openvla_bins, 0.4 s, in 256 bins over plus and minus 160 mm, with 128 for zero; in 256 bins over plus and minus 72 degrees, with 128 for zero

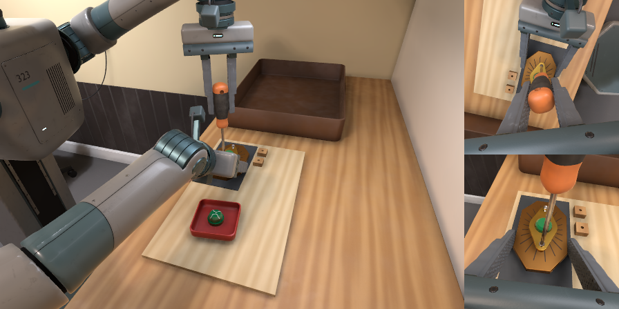R -18 23 704, 26 8 96, 95 16 -27, 88. L -24 -104 611, 3 81 59, -100 7 -6, 33. Base. Camera 1256, -2 -81 -58

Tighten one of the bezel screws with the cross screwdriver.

128 128 128 128 128 128 154 130 129 127 129 198 177 0 128 128 128
